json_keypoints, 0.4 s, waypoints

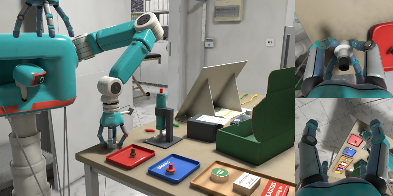R 418 27 410, 0 0 -100, 0 100 0, 126, tips 0 -73 123, 72 0 123, 0 72 123, -72 0 123. L 367 242 15, 1 1 -100, 58 82 1, 37, tips 0 25 123, 25 0 123, 0 -25 124, -25 0 124. Camera 1216 -155 410, -82 53 -23, 54 84 0
{"right": {"points": [418.5, 26.8, 530.0, 418.4, -46.3, 410.0, 418.4, 99.8, 410.0], "thumb": [0.0, -72.5, 123.2], "index": [72.4, 0.0, 123.3], "middle": [0.0, 72.4, 123.3], "ring": [-72.4, 0.0, 123.3]}, "left": {"points": [365.9, 241.2, 135.3, 383.1, 265.4, 15.6, 350.3, 219.3, 14.9], "thumb": [0.0, 25.2, 123.3], "index": [25.3, 0.0, 123.5], "middle": [0.0, -24.8, 123.8], "ring": [-24.7, 0.0, 123.8]}}

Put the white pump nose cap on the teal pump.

{"right": {"points": [418.1, 26.9, 530.3, 418.1, -46.1, 410.2, 418.1, 100.0, 410.3]}, "left": {"points": [366.1, 240.7, 145.9, 378.3, 258.0, 26.2, 355.4, 225.8, 25.7], "thumb": [0.0, 8.2, 115.3], "index": [1.3, 0.0, 111.5], "middle": [0.0, -1.0, 112.2], "ring": [-1.0, 0.0, 112.2]}}
